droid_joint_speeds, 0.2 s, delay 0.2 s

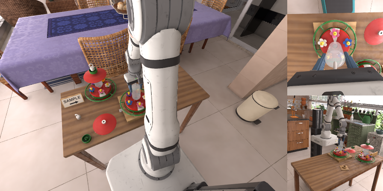R joints 15 14 128 1 38 167, 438 -103 177, 1 0 -100, 5 100 0, 55. Torso joints 476. Base. Head -31 52. Camera -12 112 740, 53 -32 -79, -51 -86 0

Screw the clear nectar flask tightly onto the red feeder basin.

[-0.02, -0.05, -0.01, 0.00, 0.06, 0.02, 0.37, 0.000, 0.000, 0.000, 0.00, 0.00, 0.00]
